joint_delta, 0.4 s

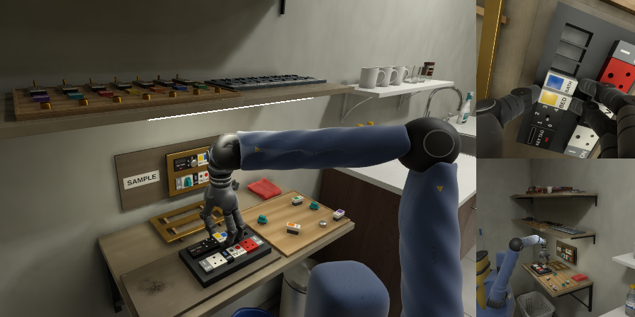R joints 159 7 -110 101 -62 65 -33, 503 150 57, -1 0 -100, -74 -68 0, 44, tips 0 -32 177, 15 42 178, -15 28 179. Torso joints 186. Base. Camera -209 233 602, 91 -17 -38, -17 -98 2

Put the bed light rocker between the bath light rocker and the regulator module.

R503497496499497504495509t500494500i500505500m500504500 B500500500
